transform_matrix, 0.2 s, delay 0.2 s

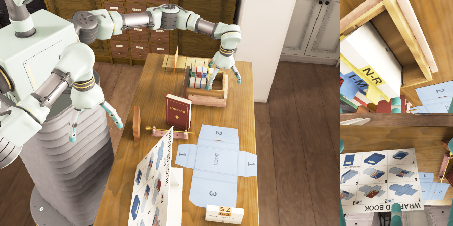R 378 -59 348, 0 0 -100, 0 100 0, 142, tips 0 -82 147, 71 41 147, -71 41 147. L 437 611 102, -9 -5 -99, 86 49 -10, 142, tips 0 93 140, 80 -46 140, -80 -47 141. Base. Camera 985 -456 1098, -43 55 -72, 79 61 0
right matrix: -1.000 0.000 -0.002 0.378 0.000 1.000 -0.002 -0.059 0.002 -0.002 -1.000 0.348; gripper: 0.142; thumb: 0.000 -0.082 0.147; index: 0.071 0.041 0.147; middle: -0.071 0.041 0.147
left matrix: -0.494 0.864 -0.093 0.437 0.869 0.492 -0.047 0.611 0.005 -0.104 -0.995 0.102; gripper: 0.142; thumb: 0.000 0.093 0.140; index: 0.080 -0.046 0.140; middle: -0.080 -0.047 0.141
base: 0.000 0.000 0.000

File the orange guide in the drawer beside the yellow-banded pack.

right matrix: -1.000 0.000 -0.003 0.378 0.000 1.000 -0.002 -0.059 0.003 -0.002 -1.000 0.348
left matrix: -0.494 0.864 -0.093 0.432 0.869 0.492 -0.047 0.611 0.005 -0.104 -0.995 0.130; thumb: 0.000 0.083 0.145; index: 0.073 -0.042 0.145; middle: -0.073 -0.042 0.145
base: 0.000 0.000 -0.001
